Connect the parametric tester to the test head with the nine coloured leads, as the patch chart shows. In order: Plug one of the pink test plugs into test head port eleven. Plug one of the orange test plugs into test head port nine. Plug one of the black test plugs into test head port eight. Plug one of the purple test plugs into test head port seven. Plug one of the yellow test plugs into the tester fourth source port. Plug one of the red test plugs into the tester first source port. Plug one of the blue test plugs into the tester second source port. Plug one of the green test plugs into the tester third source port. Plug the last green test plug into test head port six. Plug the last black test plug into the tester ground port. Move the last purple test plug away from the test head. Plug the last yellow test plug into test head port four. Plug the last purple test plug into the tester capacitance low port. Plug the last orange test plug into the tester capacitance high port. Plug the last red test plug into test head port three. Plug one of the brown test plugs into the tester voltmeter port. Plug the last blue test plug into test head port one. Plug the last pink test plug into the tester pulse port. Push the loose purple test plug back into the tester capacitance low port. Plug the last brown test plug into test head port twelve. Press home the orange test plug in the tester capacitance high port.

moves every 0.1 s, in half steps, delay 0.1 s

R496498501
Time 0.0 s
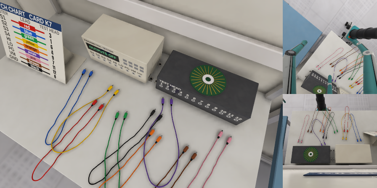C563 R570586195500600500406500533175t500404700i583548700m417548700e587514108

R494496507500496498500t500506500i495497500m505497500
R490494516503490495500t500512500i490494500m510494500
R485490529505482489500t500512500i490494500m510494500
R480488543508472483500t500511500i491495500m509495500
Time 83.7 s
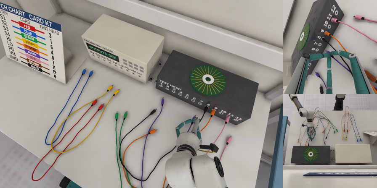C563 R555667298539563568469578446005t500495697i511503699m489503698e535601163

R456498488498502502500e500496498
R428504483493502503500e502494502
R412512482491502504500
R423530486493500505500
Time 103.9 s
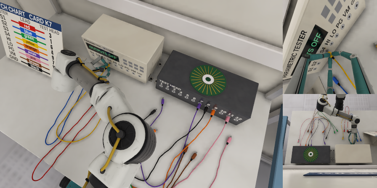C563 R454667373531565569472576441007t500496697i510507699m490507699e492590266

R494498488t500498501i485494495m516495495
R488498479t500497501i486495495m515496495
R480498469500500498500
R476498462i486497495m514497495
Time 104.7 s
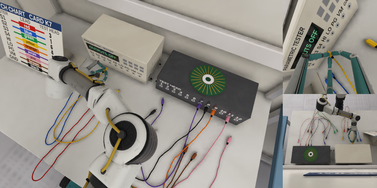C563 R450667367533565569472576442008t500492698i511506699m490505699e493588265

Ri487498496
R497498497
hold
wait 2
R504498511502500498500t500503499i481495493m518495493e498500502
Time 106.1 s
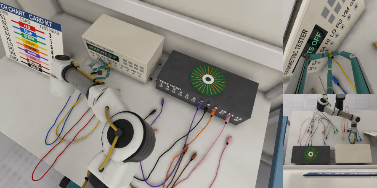C563 R453666373534561572474580445007t500493697i511505699m490505699e492589266

R506498512t500502500
hold
R505498507t500501500
Rm519495493
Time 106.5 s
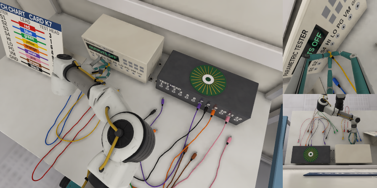C563 R454667374533561572474580445007t500494697i511506699m490506699e492590266

hold
hold
R505498505t500506498i473490489m527491489
R506496508t500508497i472489488m528490487
R508496510m529490487
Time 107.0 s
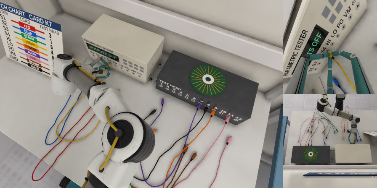C563 R454667374533561572474579445007t500495697i511507699m490506699e492590266

R509496512t500506498i473490489
R509496512m527491488
R511496515
R511496515t500504498
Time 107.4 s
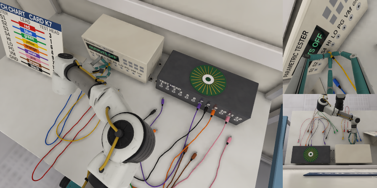C563 R454666375533561572474579445005t500497696i510507699m491507699e492590266

R511496515t500503499
Ri473488488
Rt500502500
Ri473489488m528490488
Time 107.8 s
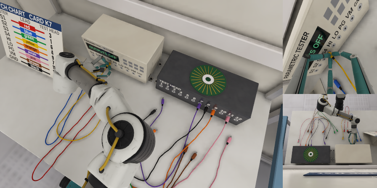C563 R455666376533561572474579445006t500497696i510508698m490507699e492590266

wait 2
R505498505t500502499i486495495m515495495
R502498502t500500499i500500501m500500501
R500498500t500499500i501500500m499500500
R497498495t500498501i501500500m499501500
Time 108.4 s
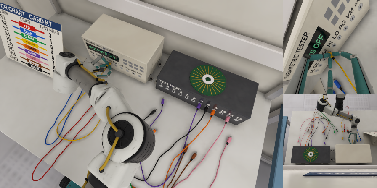C563 R455666376533561572474579445007t500497696i511508699m489508699e492590266

R491490488t500497501i501501499m499501499
R488478483t500499500i500500499m502500499
R483466476t500492500i505503500m497503499
R481456467t500485502i510505501m491505500e505468489
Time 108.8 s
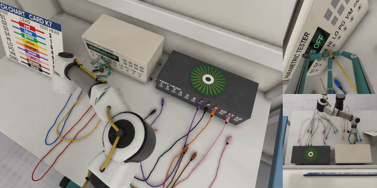C563 R455665375534560572474580445011t500494697i512509698m487508699e492589266

R476458443498500500500t500485502i509504501e512464482
R474466416496500501500t500490502i504501501m495502501e516462477
R474478391e525466471
R473486375495500503500e528470467
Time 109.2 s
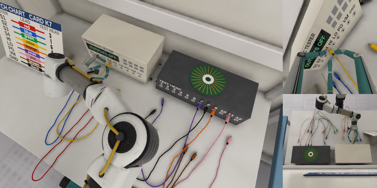C563 R452659367533561572474579445034t500479699i521513699m479513699e494584263

R473494367493502503500t500499500m500499500
R476496363493502503500t500499500
R476498363493502503500e520478476
R476498363494502501500e515480479
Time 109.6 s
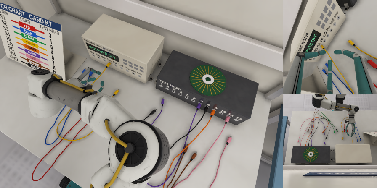C563 R448658346532563570473577443035t500477699i520512700m479512699e498579258

R476498363494502501500e510480482
R475500367491502502500e505484487
R477520394
R478538427494502501500
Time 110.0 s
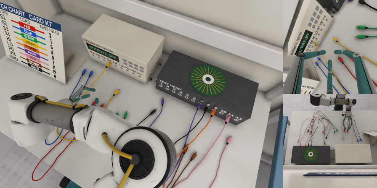C563 R444658324532566568472575441035t500476699i520512700m479512699e500575255

R480552469
R485548501
R493532513
hold
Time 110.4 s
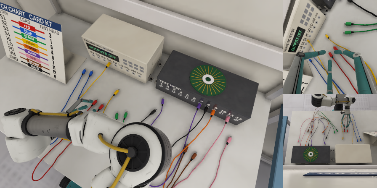C563 R441665316532568566471574439035t500476699i520512700m479512699e498579258

hold
hold
hold
R495506513t500505500i496497500m504498500
R494514527500502502500
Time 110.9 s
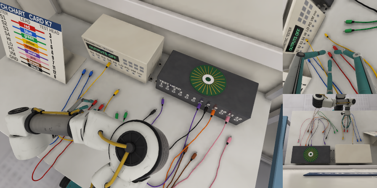C563 R441667317532568566471574439035t500476699i520512700m479512699e498580259

R491524539m504498500e493518513
R492530543t500503499i495497499m505497499e486520515
R492532533500502500500t500501500i499500500m501499500
R493530521t500500501i500501500
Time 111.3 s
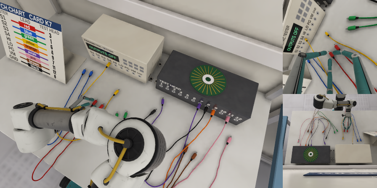C563 R440670322532568566470573439024t500482699i516509699m484509699e496583261

R496530509t500499501
R497528503
Ri501500500
R496510499t500504500i498498500m502499500
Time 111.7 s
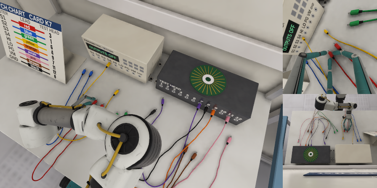C563 R440676325533568565469573439024t500482700i516510699m484509699e494586263

Rt500506500i496497500m504498500
R496502499
R498502500t500506499i496498500m504498500
R498502500t500505500i496498500m504498500
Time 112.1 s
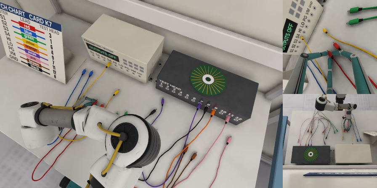C563 R440677325533568565469573439015t500487700i513507699m487507699e494587264

R498502500t500501500i499500500m500501500
Rt500503499i495498498m505498498
Rt500507497i489496496m510496496
Ri490496496
hold
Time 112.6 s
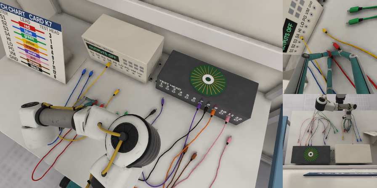C563 R440677325533568565469573439009t500491699i511505699m489505699e494587264

hold
R496478499
R497454497
R496418499e512448476
R493394503t500503499i490496497m510496497
R482386527502498500500
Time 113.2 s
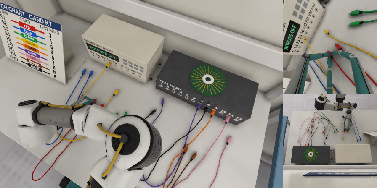C563 R440672325533568565469573439007t500493698i510505699m489505699e495584262

R471398553502496498500
R460430585505494497500i490497496m511497496
R453460608507494497500e453492528
R447482621507494495500i489497496e442510540
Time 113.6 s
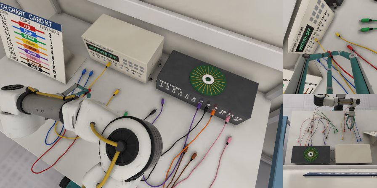C563 R436656332532567567471574439007t500493698i511505699m489505699e493576260

R446492627509494496500e438520545
R448502628509492496500e434530544
R451512624509492496500
R463538608
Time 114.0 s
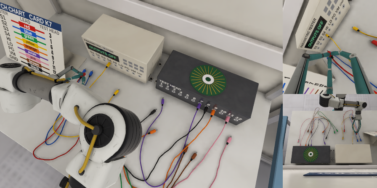C563 R428654352531564570474577441007t500493698i511505699m489505699e482578268

R478562587506494499500
R491572557504496499500
R498564534i488498496
R500542516
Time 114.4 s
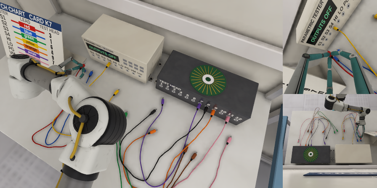C563 R424662368530562573477579443007t500493698i511505699m489505699e475586274

Rt500502499
Rm511497496
hold
hold
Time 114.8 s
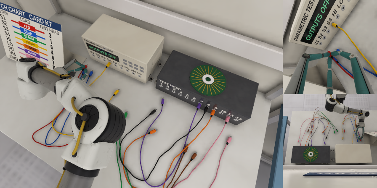C563 R424667371530561573477579443007t500493698i510505699m489505699e474590275

hold
R506496512t500505498i484495494m516495494
R515494524502502500500t500506498
R520494537i483494493m517494493
R521494542502502498500m517494494
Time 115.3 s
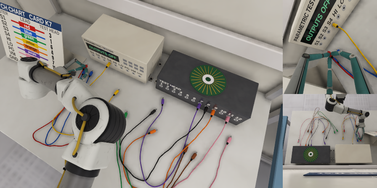C563 R425667372530561573477579443007t500494697i510505699m489505699e474590275

R514494544t500504499
R508496545m517495494
R505496540
R505498534i482495493
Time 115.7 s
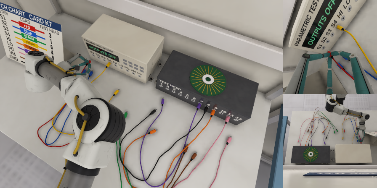C563 R428666379531560573477580444006t500495697i510505699m489505699e473592275

R506498528
R507498522
R506500518
R503500513m518495493
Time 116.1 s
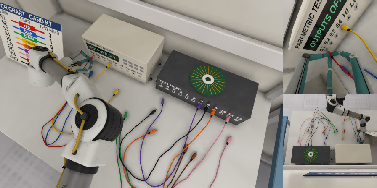C563 R430666384531560573477580444006t500495697i510505699m489505699e472593276

R504500511
R506500510t500503499
Ri483496494m517495494
hold
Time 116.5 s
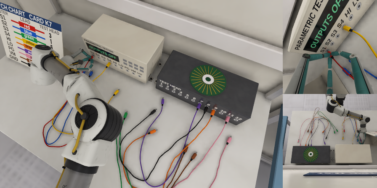C563 R430667386531560574477580444006t500495697i510506699m489506699e472594276

hold
R506498508t500504499i478492491m521492491
R508496510t500507497i474489488m526489488
R509496512t500508497i473489488m527488488
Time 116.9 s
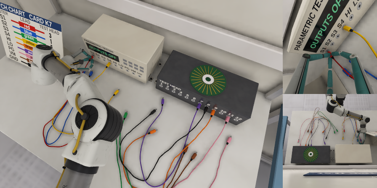C563 R430667386530560574477580444006t500496697i510507699m489507699e472594276

R511496513
R511496515t500506498i475490489m526489489
R513496515m525490489
R513498515t500504499i475488489m526490489
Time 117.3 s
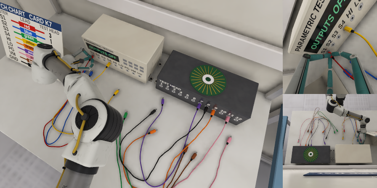C563 R431666387530561574477580444005t500498696i509508699m490507698e472595276

R513498515
R513500515t500502500m526491489
Rm527491489
Ri475486488m527492488
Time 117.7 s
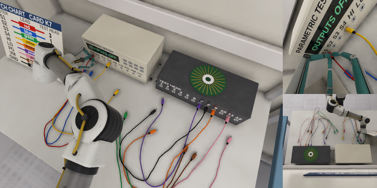C563 R432666388530561574477580444005t500499696i509509699m489506698e472595276

Ri475487488
Rm528493488
hold
R511500507t500501500i487493495m515496495
R512500503t500499500i500500501m500499500
R512500501i501500500m499500500
R511500496t500498500i502501500m500501500
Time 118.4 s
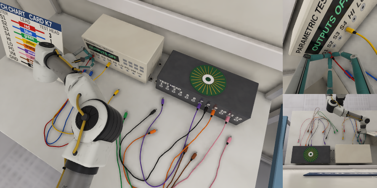C563 R432666389530560574477580444006t500498696i509509698m488507699e472595276

R507500489t500498500m501501499
R503498486t500497500i503502500m501502499
R500494484i501501500
R499482477i499500500m504503499
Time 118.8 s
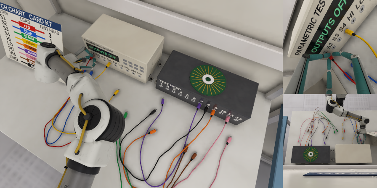C563 R433666388530560574477580444013t500496696i511510698m482507699e473594276

R498470471t500490501i504501500m501505499e512474491
R496458464t500485502i508502500m498507499
R496458446498498500500t500486503i508502501m497506500
R491464422495494503500t500492502i505501501m496502501
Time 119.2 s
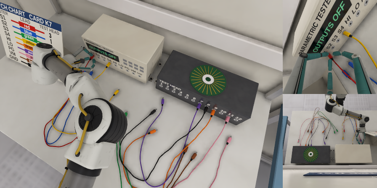C563 R433662384531560574477580445024t500485697i515511699m482512698e475591275

R493474396491488504500t500496501m499498501
R502482375489486504500i501500500m501497500
R508502383487484503500e575474452
R509526408487486503500m501499500
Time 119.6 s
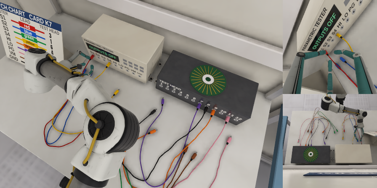C563 R433658370526563573479578441035t500477699i520512699m478513699e484585269

R504546446489490502500
R495552485
R492542506
R491524510498498500500
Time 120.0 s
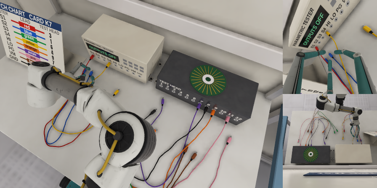C563 R434664358520567571482574435035t500476699i520512699m479512699e491585265

hold
hold
hold
hold
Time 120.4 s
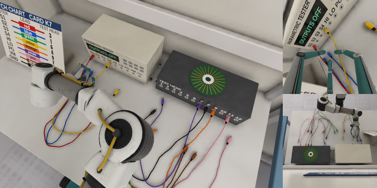C563 R433667360520568571482573435035t500476699i520512699m479512699e491587266

R493506513t500502500i498498500m502499500
R489514528t500505500i496497500m504498500
R485522540500498500500m504498500
R483528545i497498499m503498499
R486530534t500507498i491495497m509495497
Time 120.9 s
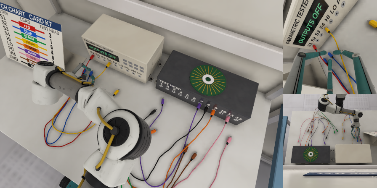C563 R432669363520568571482573434027t500481699i517510699m483510699e489589268

R491530522t500500501i500500501m500499500
R493530511t500499500i502501501
R495528503t500496501m496502502e497518505
R496520499500500502500t500499500e497510503
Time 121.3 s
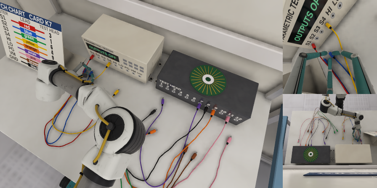C563 R430674368519568571483573434022t500482700i515508699m485508699e486593270

R498510500t500503500i498499500m501500500
R498504500t500505500i496498500m504498500
Rt500505500
R498502500t500504500i496498500m504498500
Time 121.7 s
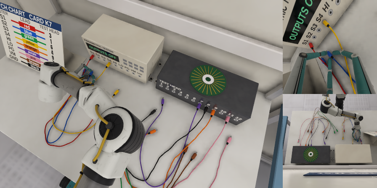C563 R430677368519568571482573434020t500484699i515508699m485508699e486594270

R498502500t500505500i496499500m504498500
Rt500505500i496499500
Rt500502499i497500499
Rt500506498i491496497m509496497
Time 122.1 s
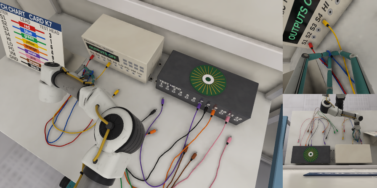C563 R430677368518568571482573434010t500491699i511505699m489505699e486594270

Rt500508497i488494496m512494496
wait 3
R496484499
R497466497500502498500
R493442494502506498500
R492432492505512497500t500504499i493497497m507497497
